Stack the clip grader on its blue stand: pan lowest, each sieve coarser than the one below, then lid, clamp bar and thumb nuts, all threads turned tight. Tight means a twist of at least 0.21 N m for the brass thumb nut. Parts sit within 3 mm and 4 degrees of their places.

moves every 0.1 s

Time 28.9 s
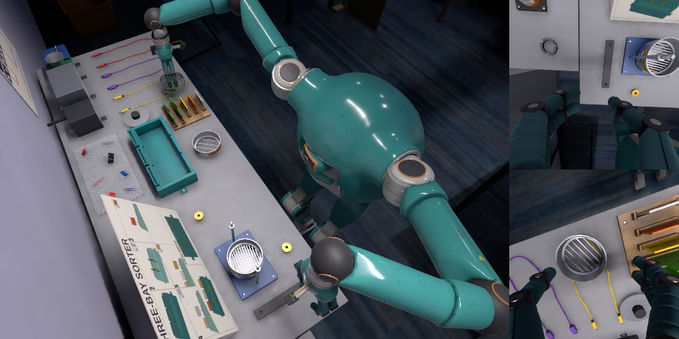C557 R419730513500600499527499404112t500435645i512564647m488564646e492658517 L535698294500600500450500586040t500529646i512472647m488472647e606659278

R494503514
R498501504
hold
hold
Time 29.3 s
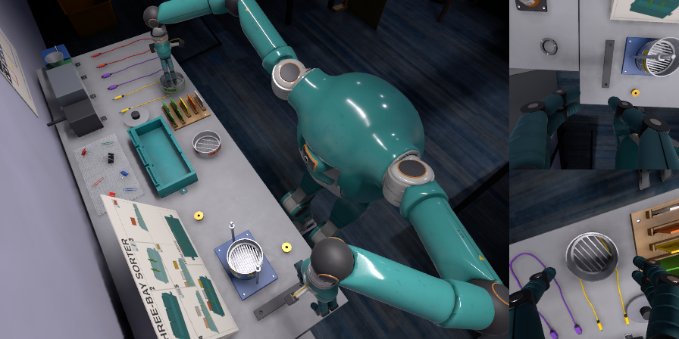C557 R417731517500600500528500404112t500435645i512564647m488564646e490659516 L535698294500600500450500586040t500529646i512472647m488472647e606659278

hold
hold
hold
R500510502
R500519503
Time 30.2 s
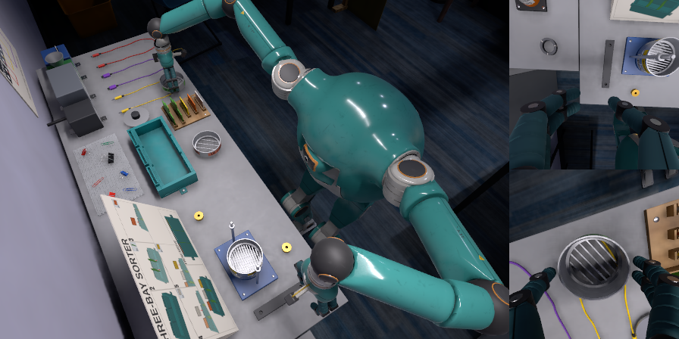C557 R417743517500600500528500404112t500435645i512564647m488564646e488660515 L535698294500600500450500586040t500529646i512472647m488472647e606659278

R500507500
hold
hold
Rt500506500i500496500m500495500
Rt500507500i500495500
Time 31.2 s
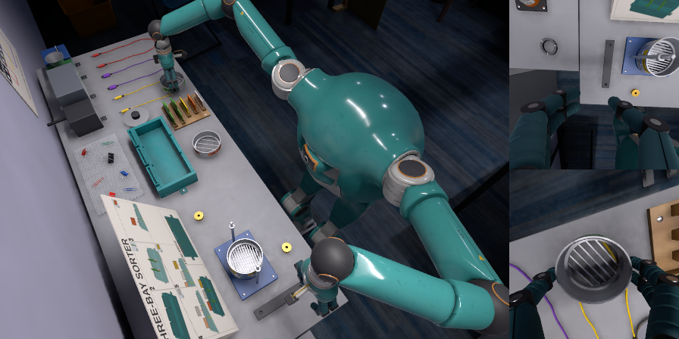C557 R417744517500600500528500404098t500440645i512555646m488555646e487660515 L535698294500600500450500586040t500529646i512472647m488472647e606659278

Rt500505502i500496501m500497501
Rt500512502i500493501m500493501
Rt500518501i500488501m500488501
R500499500m500488500
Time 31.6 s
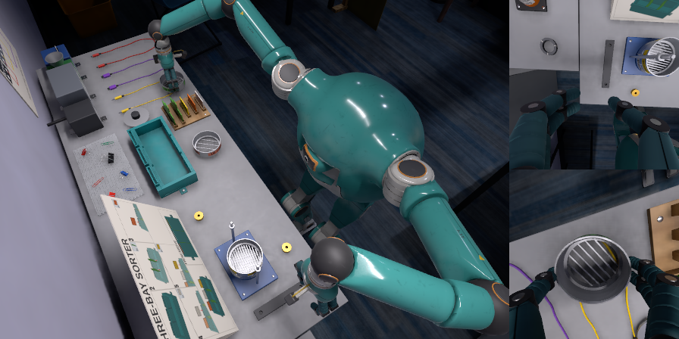C557 R417744517500600500528500404095t500442646i512554647m488554647e487660515 L535698294500600500450500586040t500529646i512472647m488472647e606659278

R500489500i500488500m500488500
R500478500i500487500m500487500
R500475500
R500478500i500488500e505501504
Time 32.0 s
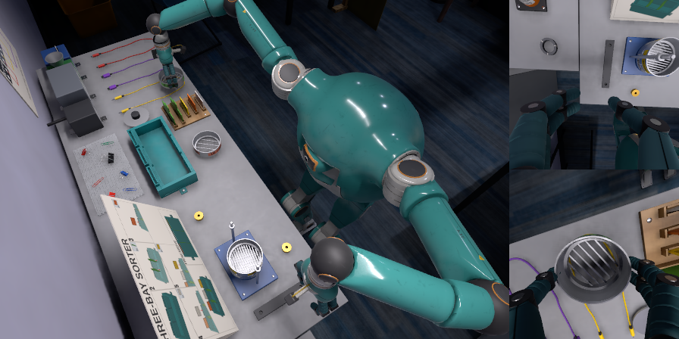C557 R417737517500600500528500404094t500442646i512553647m488553647e489659516 L535698294500600500450500586040t500529646i512472647m488472647e606659278

R500487500
hold
hold
hold
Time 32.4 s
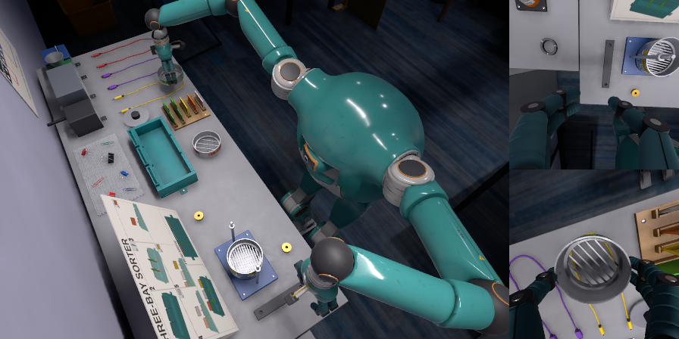C557 R417734518500600500528500404094t500442646i512553647m488553647e490659517 L535698294500600500450500586040t500529646i512472647m488472647e606658278

R501487495
R504475488500501500500
R511475473500503500500
R518482458500504500500
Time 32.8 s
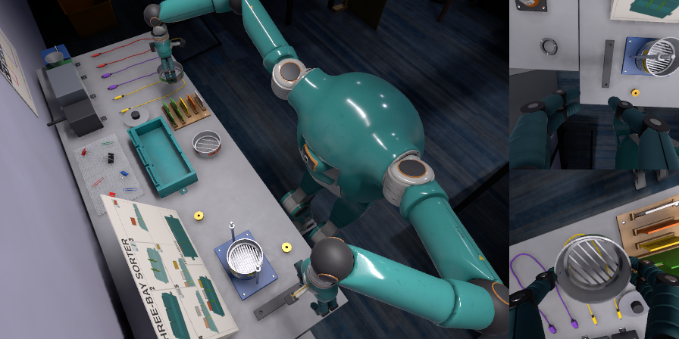C557 R420726509500600500526500403094t500442646i512553647m488553647e493658518 L535698294500600500450500586040t500529646i512472647m488472647e606658278

R521487450500504500500
R521489448500505499500
R521490448499505499500
R521490448499504500500e499501500
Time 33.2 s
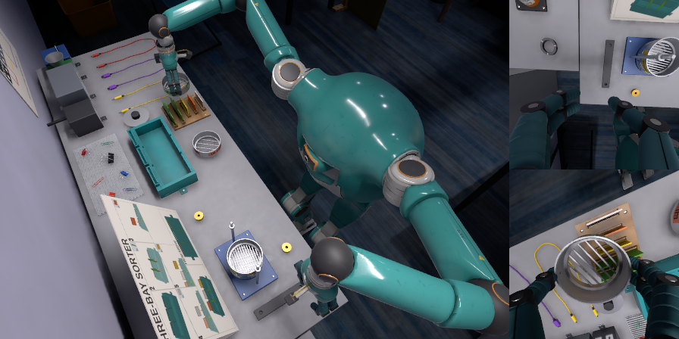C557 R429721487500600500519500402094t500442646i512553647m488553647e497656519 L535698294500600500450500586040t500529646i512472647m488472647e606658278

R522489448499504500500e495503499
R521489448499505500500
R521490448500505499500
R521491449500504499500
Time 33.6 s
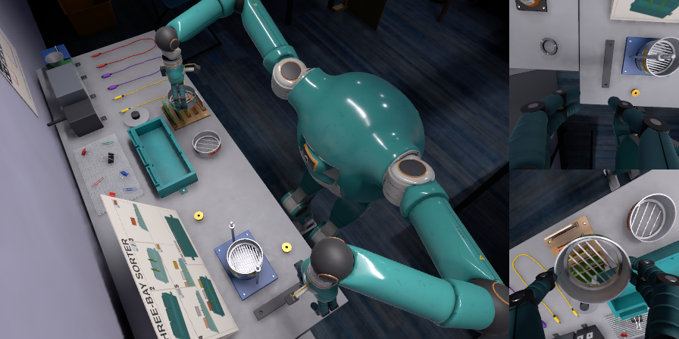C557 R439717465500600501512501401094t500442646i512553647m488553647e493656517 L535698294500600500450500586040t500529646i512472647m488472647e606658279

R521490449500504499500
R521490448499505500500
R521490448499505500500
R521490449500504499500
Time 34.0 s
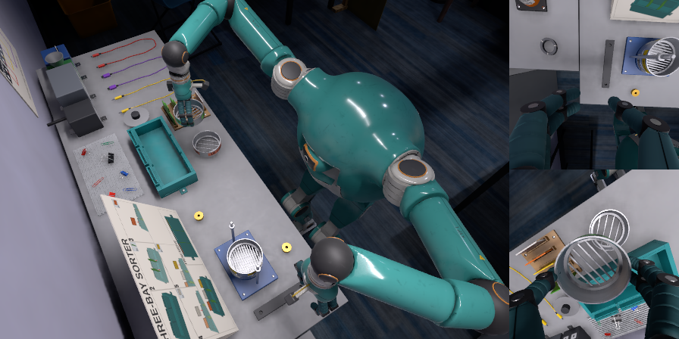C557 R448712442500600500506500400094t500442646i512553647m488553647e482657511 L535698294500600500450500586040t500529646i512472647m488472647e606658279

R520490449500504500500
R520490448499505500500
R521490449499505500500
R521490448500505500500e467502454
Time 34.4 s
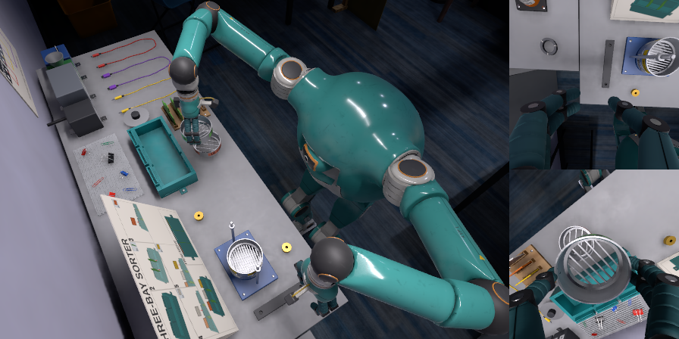C557 R457708420500600500499500400094t500442646i512553647m488553647e467660496 L535698294500600500450500586040t500529646i512472647m488472647e606658279

R521490448500504500500e471498450
R521489448500504500500
R521489449499505500500
R520490449499505500500
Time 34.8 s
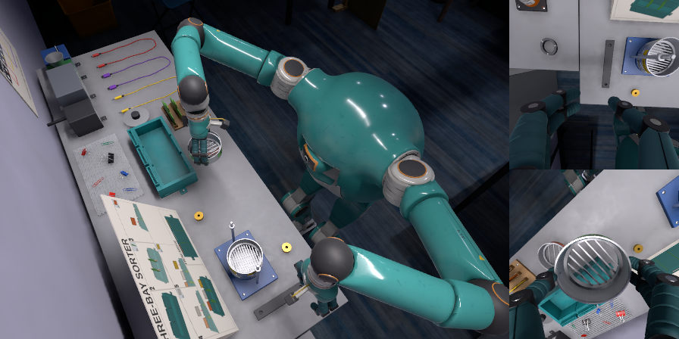C557 R466704398500600500492500400094t500442646i512553647m488553647e456660473 L535698294500600500450500586040t500529646i512472647m488472647e606658278

R520490448499504500500
R521490448500504500500e494494443
R521490448500505500500e500491443
R521490448499505500500e505490445
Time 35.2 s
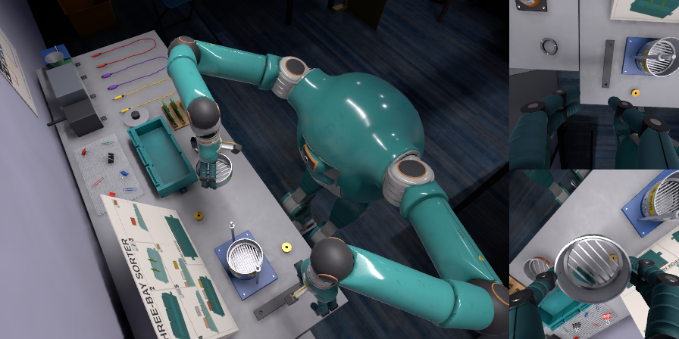C557 R475700375500600501485501401094t500442646i512553647m488553647e453657448 L535698294500600500450500586040t500529646i512472647m488472647e606659278

R521490449499504500500
R521490449499504500500
R521491448499504500500
R521492448499505500500
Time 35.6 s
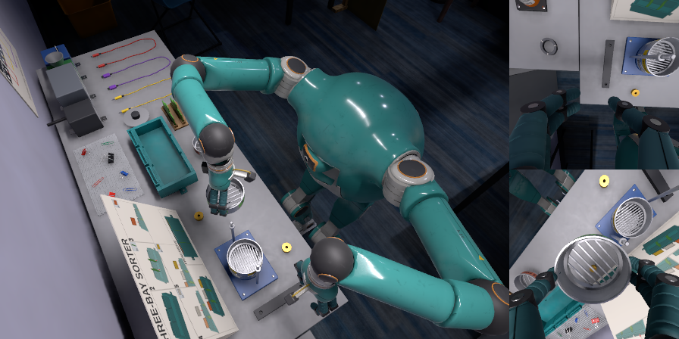C557 R484696353500600500479501402094t500442646i512553647m488553647e459654424 L535698294500600500450500586040t500529646i512472647m488472647e606659278

R521494448499505500500e525493451
R522497448499504501500e530492452
R521501449499504501500
R519507453499504500500
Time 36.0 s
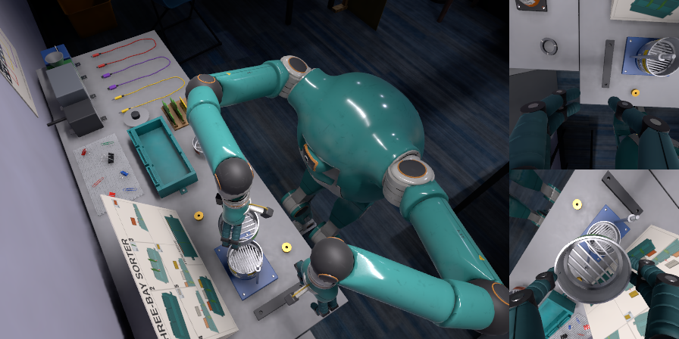C557 R494695331500600500472501404094t500442646i512553647m488553647e471652403 L535698294500600500450500586040t500529646i512472647m488472647e606658278

R512522469
R505537486499501500500
R500545496
R500545500e492522499
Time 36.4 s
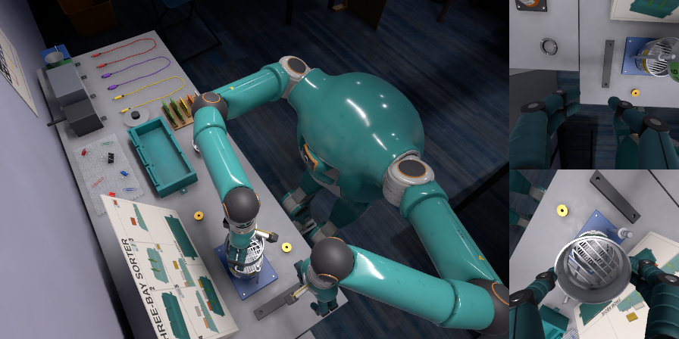C557 R496711325500600500470500404094t500442646i512553647m488553647e475660396 L535698294500600500450500586040t500529646i512472647m488472647e606659278

R500541501e493518500
R500534501e495514500
R500523500
R500514500
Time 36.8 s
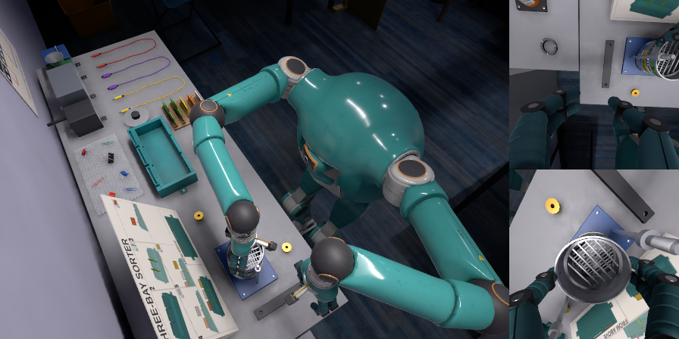C557 R496724325500600500470500404094t500442646i512553647m488553647e472666396 L535698294500600500450500586040t500529646i512472647m488472647e606659278

R500511500
R500509501
R500506501
hold
hold
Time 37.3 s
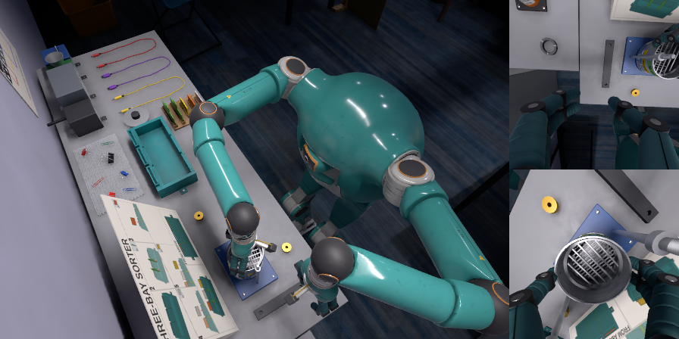C557 R496727325500600500470500404094t500442646i512553646m488553647e472668396 L535698294500600500450500586040t500529646i512472647m488472647e606659278

R500502500t500507501i500494501m500494501
Rt500499500i500500501m500500501
R500501500t500499500i500502500m500502500
Rt500498500i500502500m500502500
Rt500497500i500503500m500503500
Rt500494500i500507500m500507500
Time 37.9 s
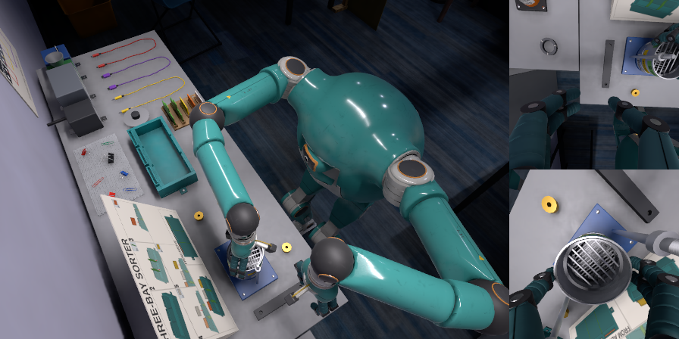C557 R496727325500600500470500404102t500438645i512557647m488557647e472668396 L535698294500600500450500586040t500529646i512472647m488472647e606659278

Rt500497500i500506500
R500498500
R500487500t500502500
R499473500
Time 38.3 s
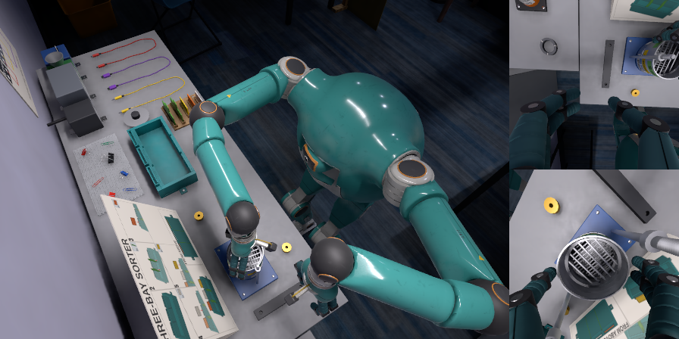C557 R496723325500600500471500404108t500436645i512562647m488562647e472667396 L535698294500600500450500586040t500529646i512472647m488472647e606659278

R499460500
R500452501
R499450506e505474505
R495455514e500474511
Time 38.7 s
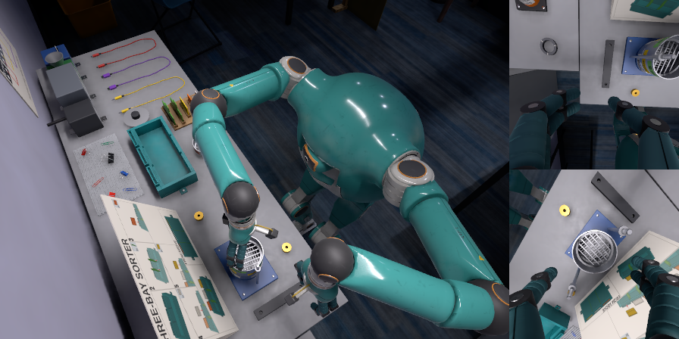C557 R496703327500600499471500404108t500437645i512562647m488562647e474658397 L535698294500600500450500586040t500529646i512472647m488472647e606659278

R490472529e486484524
R486490543501499500500t500498500i500502500m500502500e474495537
R483501550e471499544
R483503551
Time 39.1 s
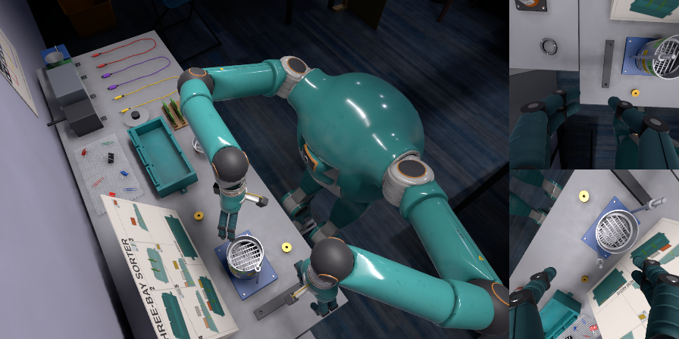C557 R489699345500600500471500404111t500435645i512564647m488564647e465654411 L535698294500600500450500586040t500529646i512472647m488472647e606659278

R484506550500499500500
R484509550
R484513549
R484515548501499499500
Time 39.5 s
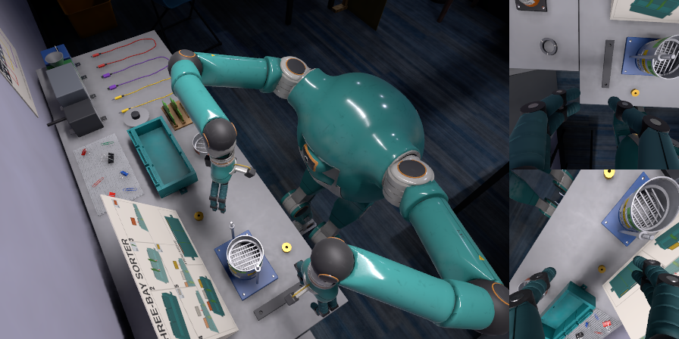C557 R482703366500600499472499404112t500435645i512564647m488564647e456656432 L535698294500600500450500586040t500529646i512472647m488472647e606659278

R484517547e490508550
R485518547e494507551
R485519547501499500500e498507550
R485519546
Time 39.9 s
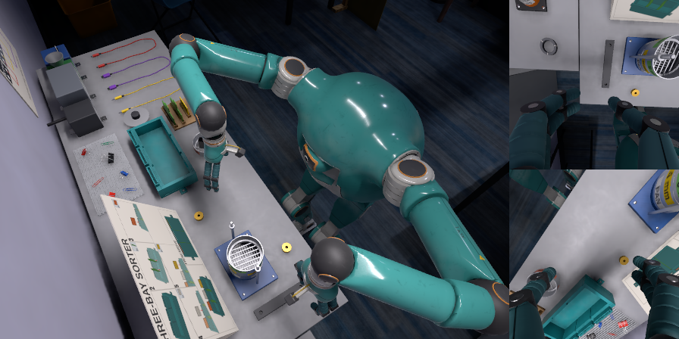C557 R476711386500600499474499403112t500435645i512564647m488564647e453660454 L535698294500600500450500586040t500529646i512472647m488472647e606658278

R484519547
R485519547
R485519547501499500500
R485519546
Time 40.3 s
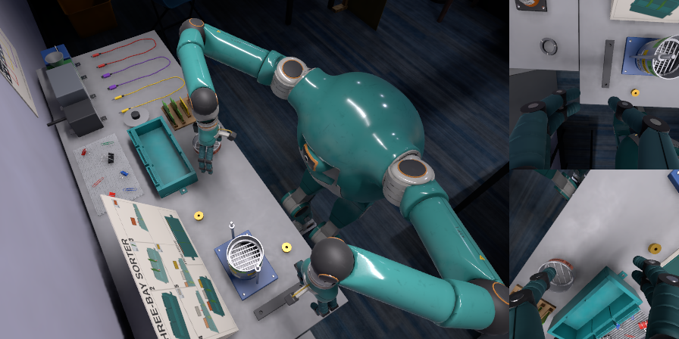C557 R469719407500600500475500403112t500435645i512564647m488564647e457663478 L535698294500600500450500586040t500529646i512472647m488472647e606658279

R485519546
R485519547500499499500
R485518547
R486517544
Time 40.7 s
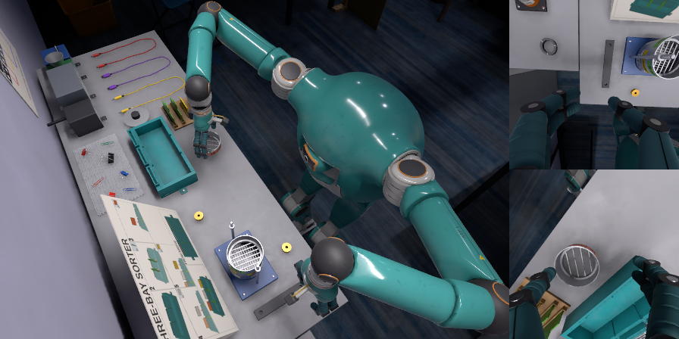C557 R462727427500600500476500403112t500435645i512564647m488564647e469662499 L535698294500600500450500586040t500529646i512472647m488472647e606658279

R489515534
R492511523
R495506512
hold
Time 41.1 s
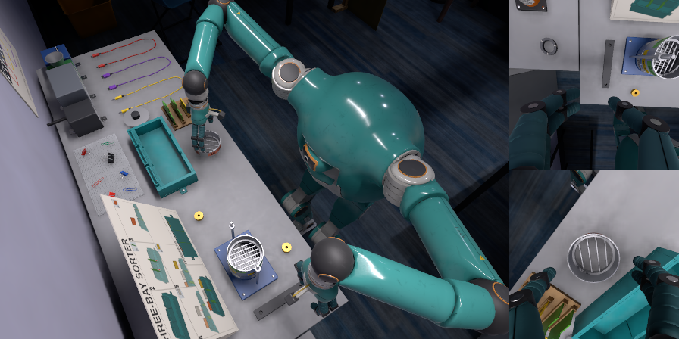C557 R459731435500600500476500403112t500435645i512564647m488564647e477659507 L535698294500600500449500586040t500529646i512472647m488472647e606658279

hold
hold
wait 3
R500509501
R500519501
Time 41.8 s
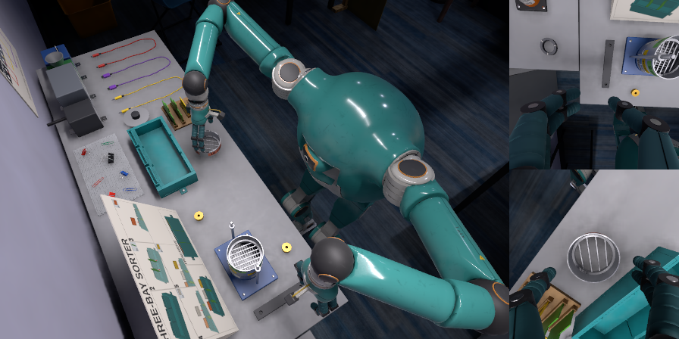C557 R459733436500600500476500403112t500435645i512564647m488564647e477660507 L535698294500600500450500586040t500529646i512472647m488472647e606658278

R500526500
R500526500
R500521501
R500514500
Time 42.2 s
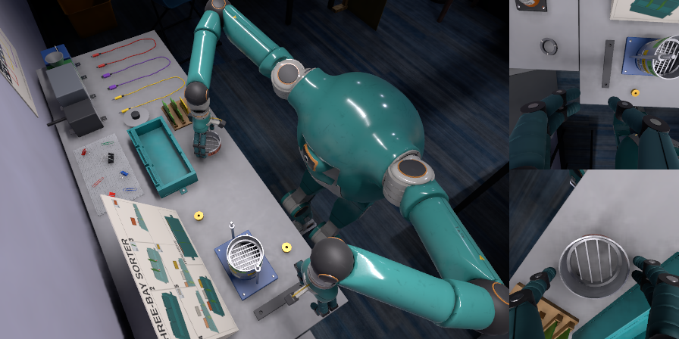C557 R459743436500600500476500403112t500435645i512564647m488564647e474662505 L535698294500600500450500586040t500529646i512472647m488472647e606658278

R500507500
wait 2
Rt500506500i500497500m500497500
Ri500496500m500496500
Rt500505500i500496500m500496500
